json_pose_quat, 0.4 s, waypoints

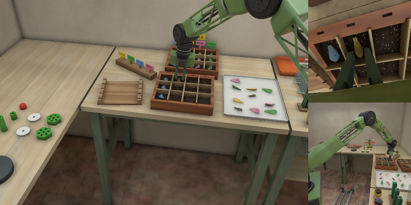R 1023 149 56, 4 5 -100, -57 -82 -6, 22. Base. Camera -31 787 831, 72 -35 -60, -43 -90 1
{"arm": {"position": [1.023, 0.149, 0.056], "rotation": [0.029, -0.954, 0.298, -0.011], "gripper": 0.022}, "base": [0.000, 0.000, 0.000]}

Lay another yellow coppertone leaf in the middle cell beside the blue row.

{"arm": {"position": [0.983, 0.072, 0.075], "rotation": [0.040, -0.992, 0.122, -0.005]}}
